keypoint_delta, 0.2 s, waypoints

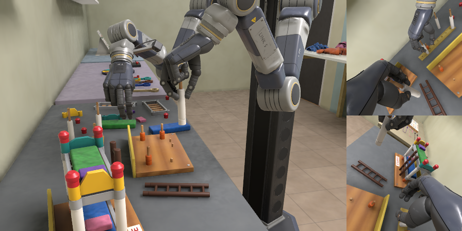R -128 254 795, 3 100 -2, -1 -2 -100, 26, tips 15 26 124, 24 67 126, 7 68 125, -10 41 64, -21 39 58. L 18 171 676, 0 100 0, 100 0 -1, 9, tips 14 -35 124, 23 -59 125, 5 -60 125, -10 -43 56, -22 -42 50. Base. Camera 426, 0 32 95, 100 1 0

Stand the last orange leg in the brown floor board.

R460472505505500507489501499t500500500i500499500m500500500r500500501l500500500 L500500500491499500509499500t502483494i499510496m500509496r500501500l500500500 B500500500
